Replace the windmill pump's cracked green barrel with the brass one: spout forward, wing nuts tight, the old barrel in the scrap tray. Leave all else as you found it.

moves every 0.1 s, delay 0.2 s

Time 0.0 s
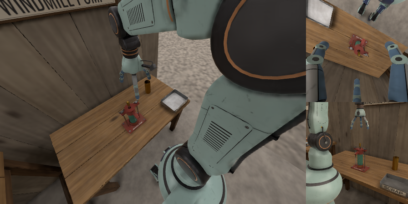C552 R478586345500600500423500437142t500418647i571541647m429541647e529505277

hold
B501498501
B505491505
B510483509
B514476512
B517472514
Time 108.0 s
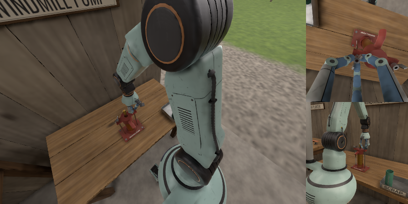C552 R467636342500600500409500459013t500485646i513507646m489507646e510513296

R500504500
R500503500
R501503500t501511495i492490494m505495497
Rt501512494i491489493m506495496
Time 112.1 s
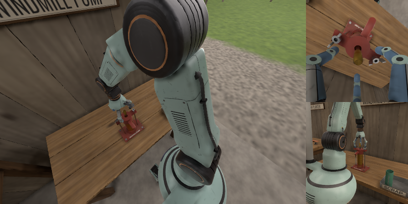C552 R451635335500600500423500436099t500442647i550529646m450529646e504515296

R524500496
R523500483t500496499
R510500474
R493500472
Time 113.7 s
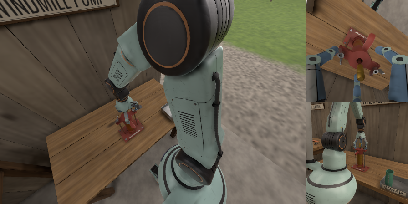C552 R460635331500600500423500437100t500441647i550529646m450529646e509512293

R473500511t500503500
R484500525t500505500
R501501529
R518501524t500501500
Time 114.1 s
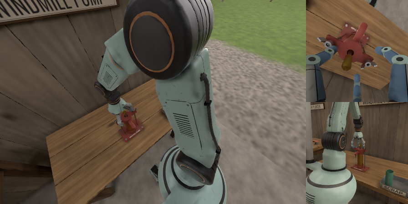C552 R451635330501600500422500437100t500441647i550529646m450529646e505514294

R527500508
R528500491t500497500
R517500477t500496500
R502500471t500496500
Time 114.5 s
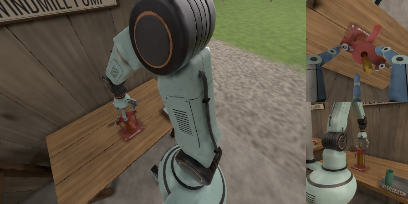C552 R458636337500600500422500437097t500445647i550529646m450529646e506515296

R485500476
R473501488
R472501507
R479500522t500505500
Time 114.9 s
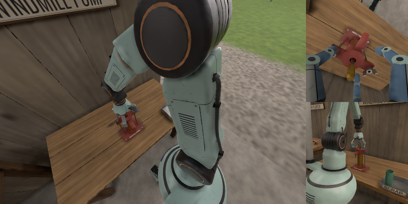C552 R457636327500600500423500437102t500438646i550529646m450529646e508512292

R497500528
R514501527t500502500
R526500513
R529500495t500497500
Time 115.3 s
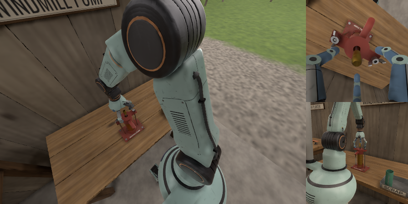C552 R452636336500600500422500437098t500445646i550529646m450529646e503516296

R521500479
R507500471t500496500
R488500474t500498500
R474500485
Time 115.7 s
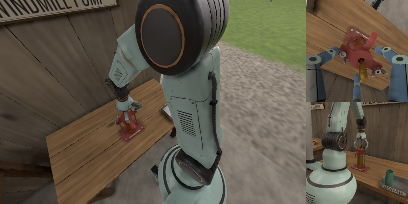C552 R461636332500600500423500437100t500442646i550529646m450529646e508513294

R472501503
R477501519t500504501
R493501527t500505501
R509500527
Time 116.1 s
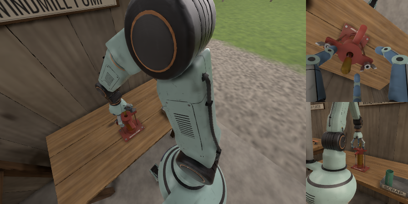C552 R452636329501600500422500437101t500439646i550529646m450529646e505514293

R519500516
R521501504
R516502496t500496499
R510502493t500495499
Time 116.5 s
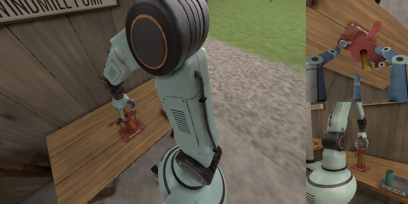C552 R455636337500600500422500437097t500446647i550529646m450529646e504516297

R505501495t500494499
hold
Rt500496500
hold
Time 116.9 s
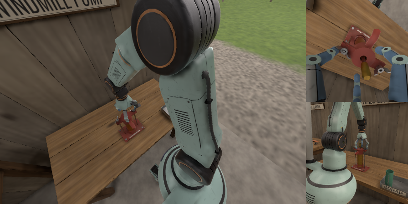C552 R459637336500600500423500436099t500442646i550529646m450529646e507514296

R500499499
R498494502
R497488504
R498481503t500501500
R499476498t500502500
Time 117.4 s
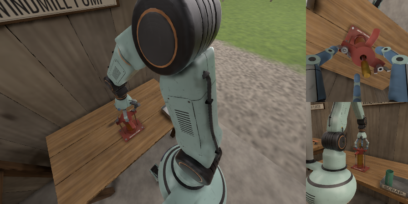C552 R458635336500600500423500437101t500440646i550529646m450529646e507514295

R497471485
R494471470
R486478459t500501500
R477489456
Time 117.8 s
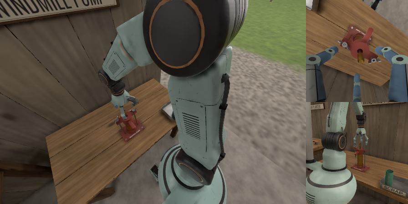C552 R457624332500600500422500437100t500441646i550529646m450529646e512511291

R467503460
R463515467
R466524477
R474528487
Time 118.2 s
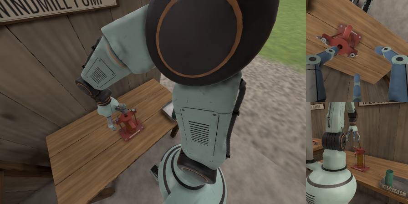C552 R446621315500600500422501437100t500442646i550529646m450529646e512509285

R487528495
R496524499
R500513500
R500505500
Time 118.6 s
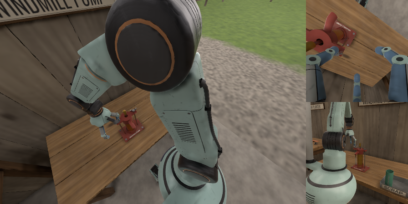C552 R437633310501600500422500437100t500442646i550529646m450529646e501514287

hold
hold
R495499497
R490500495
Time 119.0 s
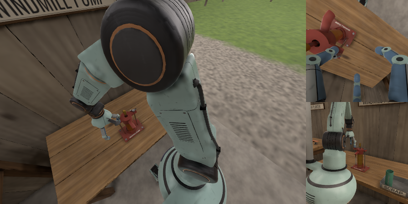C552 R437635310500600500422500437100t500442646i550529646m450529646e499515288

R484500497
R480500503
R481500515500499501500
R487501526t500503500
